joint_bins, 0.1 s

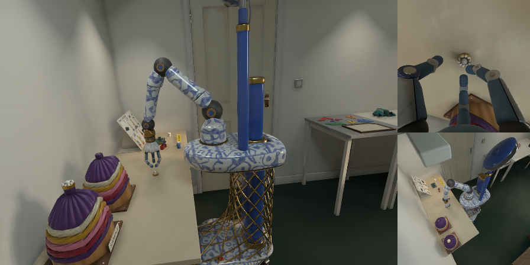R joints 14 39 1 125 0 16 -111, 416 -86 69, 0 1 -100, -13 99 1, 37, tips 0 -52 147, 11 7 147, -12 7 147. Torso joints 584. Base. Camera 225 1066 610, -8 -95 -30, -99 10 -7

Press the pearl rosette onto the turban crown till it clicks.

128 128 128 128 128 128 128 66 128 128 128 128 128 128 128 128 128 128 128 128 128
